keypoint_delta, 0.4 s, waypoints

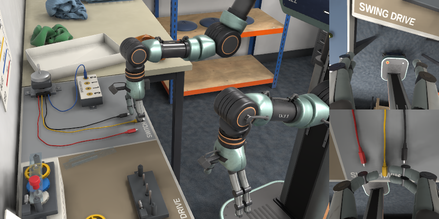R -86 701 994, 0 100 0, -34 0 94, 20, tips 0 -19 130, 12 18 131, -12 18 130. L 152 657 633, 0 100 0, -46 0 89, 126, tips 0 75 145, 12 -74 147, -12 -74 147. Base. Camera 724, 1 56 83, 100 -1 0

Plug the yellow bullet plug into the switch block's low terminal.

R498521501502500496499500505t500500500i500500500m500500500 L500500500 B500500500
